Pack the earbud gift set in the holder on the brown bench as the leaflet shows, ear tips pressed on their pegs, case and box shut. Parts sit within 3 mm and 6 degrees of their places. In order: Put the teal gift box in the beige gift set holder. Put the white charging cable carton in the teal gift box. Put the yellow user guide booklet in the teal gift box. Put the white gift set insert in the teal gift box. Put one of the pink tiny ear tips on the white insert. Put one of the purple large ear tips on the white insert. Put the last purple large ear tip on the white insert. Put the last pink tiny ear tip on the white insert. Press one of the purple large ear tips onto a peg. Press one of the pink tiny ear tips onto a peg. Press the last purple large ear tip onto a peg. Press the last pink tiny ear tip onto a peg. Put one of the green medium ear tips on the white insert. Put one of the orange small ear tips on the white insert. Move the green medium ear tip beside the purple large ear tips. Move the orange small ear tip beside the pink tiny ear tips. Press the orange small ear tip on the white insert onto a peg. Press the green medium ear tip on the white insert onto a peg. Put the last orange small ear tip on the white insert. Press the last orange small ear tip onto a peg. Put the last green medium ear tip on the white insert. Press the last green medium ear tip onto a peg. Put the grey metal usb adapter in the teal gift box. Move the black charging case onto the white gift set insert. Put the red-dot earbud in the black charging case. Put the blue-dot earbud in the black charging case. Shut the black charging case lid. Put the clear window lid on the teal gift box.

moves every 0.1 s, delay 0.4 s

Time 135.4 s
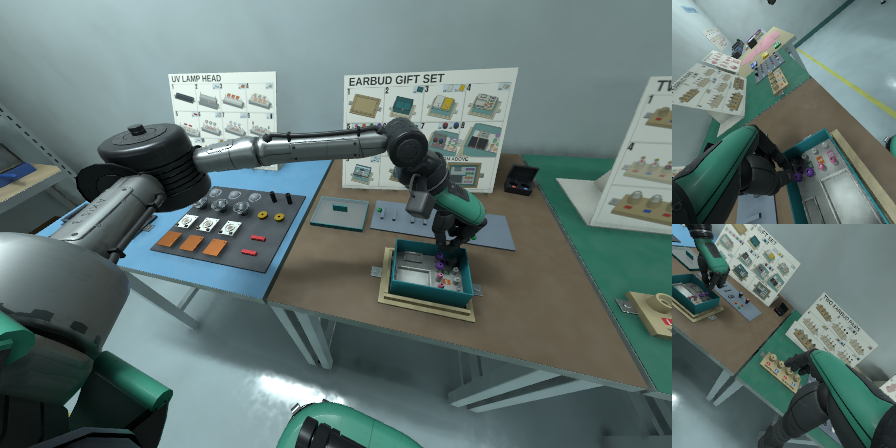C547 R618549235500600500517500599096t515488623i521606624m504606625r487607622l472604602e586523136 L546587312500600500401500516000t515460625i517448626m506456573r490460565l479461558e439538313

Lt500496499i500502500m500500501r500500501l501500501
hold
Li501503499
Lt501496499m500500499r500499499l500500499
L499502500t501494498i501505498m500500498l500499499
L498506500m500500497r500499498l500499498
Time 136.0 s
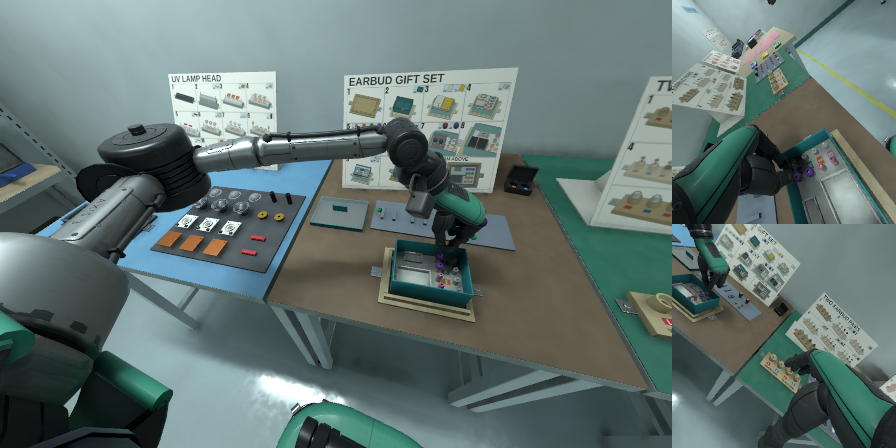C547 R618549235500600500517500599096t515488623i521606624m504606625r487607622l472604602e586523136 L546587312500600500401500516000t515460625i517448626m506457572r490460564l479461558e439538313

L497510500500499500500r499500498
L498511500
L499509500t500496498m500500499r500500499l500500499
L500505500
L500503500i501505499
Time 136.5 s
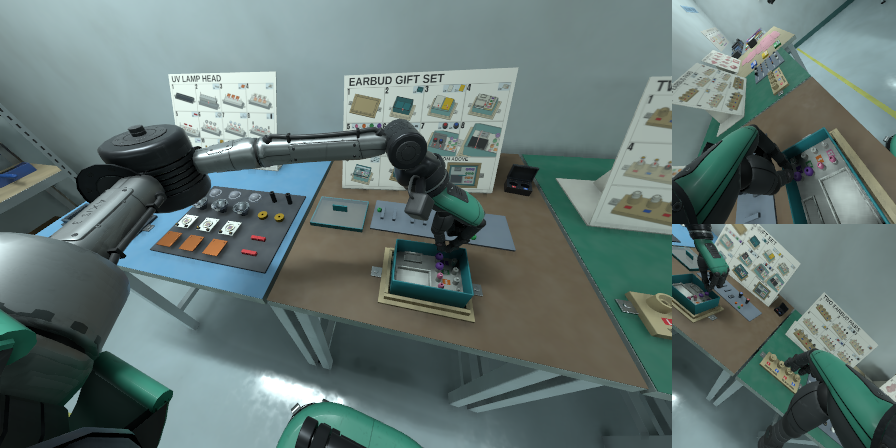C547 R618549235500600500517500599096t515488623i521606624m504606625r487607622l472604602e586523136 L546589312500600500401500516000t515459624i517448626m506456570r490459562l479460556e439539313

L500504500t501490497i502510497
L500505500t502486495i503515494m500499498r500499498l500500499
L500506500l500499498
L500507500i500513495m500500497r500499498
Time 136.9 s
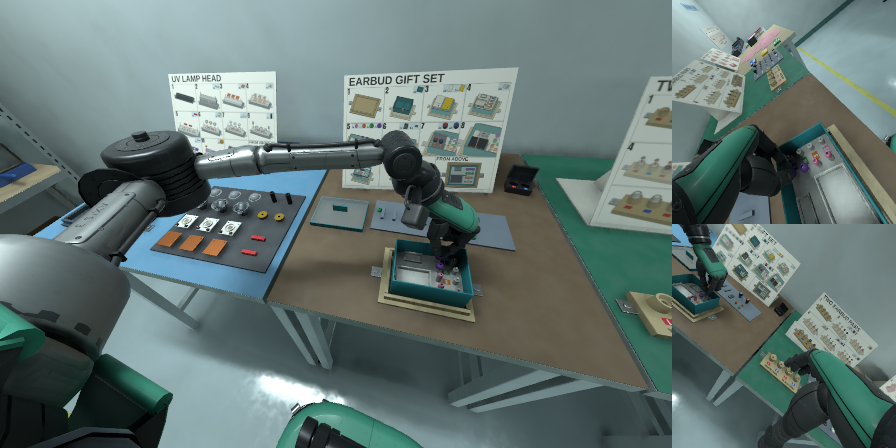C547 R618549235500600500517500599096t515488623i521606624m504606625r487607622l472604602e586523136 L545592313500600500401500515000t515459624i517448625m506456568r490459561l478460555e438541313

Lt502487495m500500498r499499498
Lt503485495i497511495l500500499
Lt505484495i499513494r500500498
hold
